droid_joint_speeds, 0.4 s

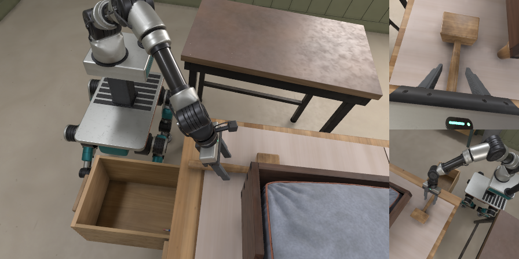R joints -44 48 -4 71 34 46 112, 479 540 387, 0 47 -88, 100 0 0, 74. Torso joints 146. Camera 899 429 1171, -57 -1 -82, -13 99 7

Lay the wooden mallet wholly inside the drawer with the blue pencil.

[-0.01, 0.04, 0.00, -0.02, 0.00, -0.02, 0.00, 0.42, 0.000]
